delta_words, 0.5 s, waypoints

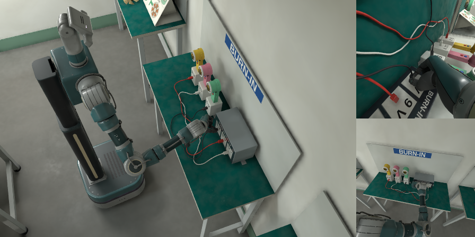R 181 1542 914, 78 63 8, -36 33 87, 0, tips 20 37 124, 16 57 125, 7 45 63, -10 43 56, -22 41 51. Base. Camera 2396, 0 84 54, 100 0 0

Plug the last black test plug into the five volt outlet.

R right 13 up 3 ccw 4 tipleft 1t500534482i508467481m500500500r500500500l500500500 B500500499
